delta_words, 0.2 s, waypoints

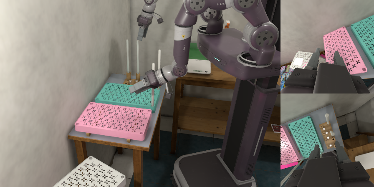R 6 500 1454, -22 97 8, 36 0 93, 50. L -28 588 993, -85 53 8, 41 55 73, 46. Base. Camera 819, 0 52 85, 100 1 0

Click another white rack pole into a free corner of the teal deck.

R left 23 down 9 away 33 tipaway 2 cw 3 tipleft 3 L right 0 B500500500
